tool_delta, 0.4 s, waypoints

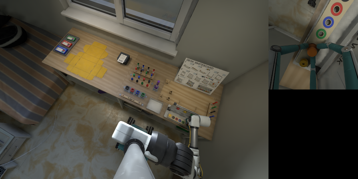R 525 1207 106, 3 100 1, 45 -3 89, 28, tips 0 -21 198, 16 9 198, -19 10 199. Base. Camera 1255, 0 93 36, 100 0 0

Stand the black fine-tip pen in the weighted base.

R500500494499500500504t500499501i503503501m500500500 B500501500
